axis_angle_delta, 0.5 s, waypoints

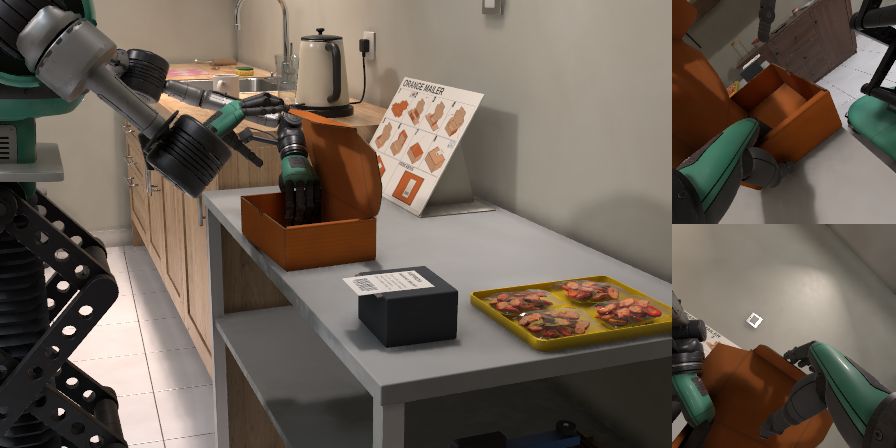R 455 87 987, 90 5 -43, 43 3 90, 96, tips 15 -11 123, 22 104 125, 4 105 125, -12 105 121, -28 99 105. L 519 167 790, -9 -11 -99, 8 99 -12, 3, tips 15 -39 124, 21 -58 125, 4 -57 125, -12 -55 121, -27 -54 109. Base. Camera 35 -1487 1249, 32 91 -26, 94 -33 0

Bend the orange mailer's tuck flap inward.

right position: -0.1 -3.1 -0.1; rotation: -0.06 1.00 -0.02 19.9; gripper: 9.2; thumb: 0.0 0.4 0.1; index: -0.1 -0.4 0.1; middle: 0.0 -0.4 0.0; ring: 0.0 -0.4 0.0; little: -0.1 0.1 -0.1
left position: 0.0 0.0 0.0; rotation: 0.28 0.95 -0.15 0.3; gripper: 0.0; thumb: 0.0 -2.7 -1.3; index: -0.1 1.7 -0.7; middle: 0.1 0.7 -0.4; ring: 0.1 0.4 -0.2; little: 0.1 0.0 -0.1
